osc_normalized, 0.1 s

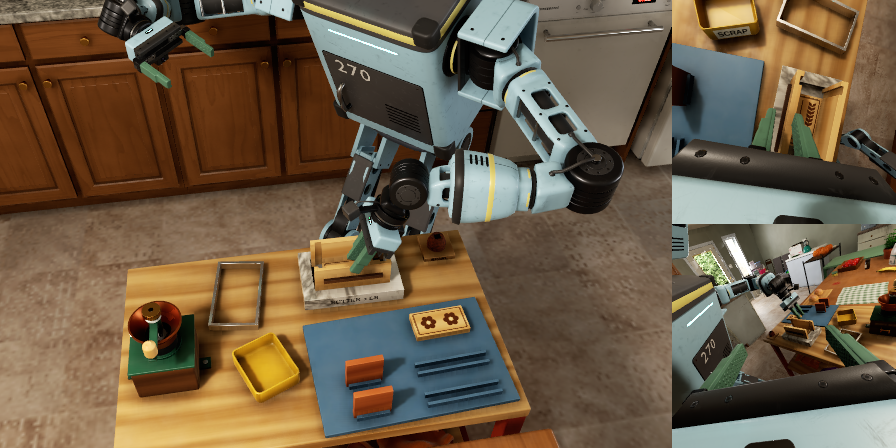R 403 -264 350, 4 98 -20, 99 -7 -13, 110. L 473 205 119, 31 -32 -90, -72 -70 0, 24. Base. Camera 1190 671 1081, -57 -41 -71, -58 82 0

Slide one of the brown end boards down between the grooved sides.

[0.000, 0.000, 0.000, 0.000, 0.000, 0.000, -1.00, 0.094, 0.095, 0.003, 0.000, -0.001, 0.014, 0.56, 0.000, 0.000, 0.000]
